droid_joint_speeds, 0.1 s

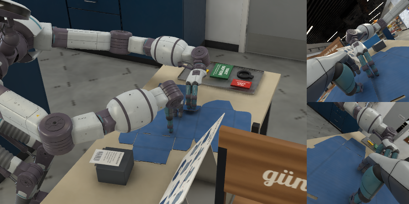R joints 117 28 -80 72 107 -66 -48, 870 -10 22, 2 1 -100, 7 100 1, 90, tips 21 3 153, 29 114 155, 6 113 154. L joints 110 28 -68 50 138 -71 -81, 934 77 55, 2 -54 -84, -3 84 -54, 32, tips 21 -31 153, 30 -83 155, 6 -84 154. Torso joints 279. Base. Camera 1119 -1366 1084, -20 80 -57, 98 21 -4

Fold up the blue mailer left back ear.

[0.00, 0.00, 0.00, 0.00, 0.00, 0.00, 0.00, 0.25, 0.000, 0.000, 0.000, 0.000, 0.000, 0.000, 0.000, 0.000, 0.000, 0.00, -0.03, 0.01, -0.07, 0.00, -0.03, -0.03, 0.75, -0.004, -0.012, 0.005, 0.000, 0.000, 0.000, 0.000, 0.000, 0.000, 0.000, 0.000, 0.000, 0.00]
